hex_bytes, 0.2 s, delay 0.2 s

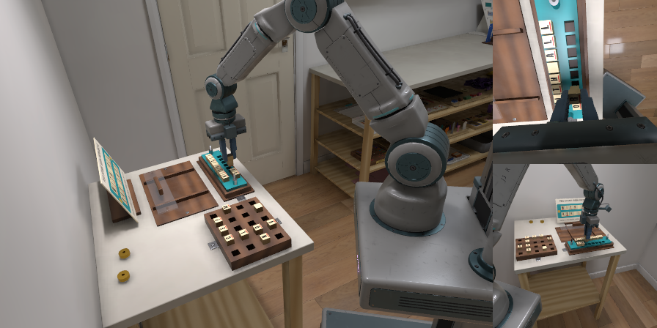R -97 527 948, 0 100 -1, 91 1 41, 18. Base. Camera 615, -4 51 86, 100 8 0

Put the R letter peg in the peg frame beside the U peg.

7FE80F8A5800800800FFF800800800
